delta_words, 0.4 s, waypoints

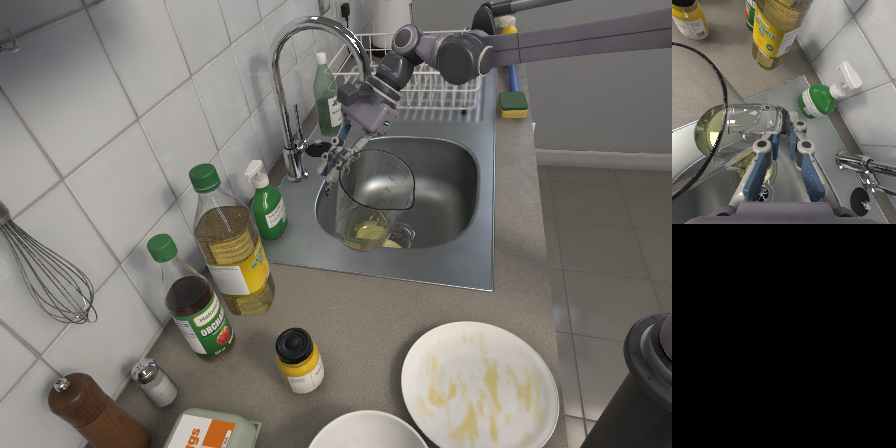R -59 408 615, -63 73 -25, -64 -30 71, 9. Camera 1479, -8 65 75, 99 12 0

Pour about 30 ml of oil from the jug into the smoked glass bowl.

R right 26 up 6 away 54 tipaway 7 cw 15 tipleft 5 close 9
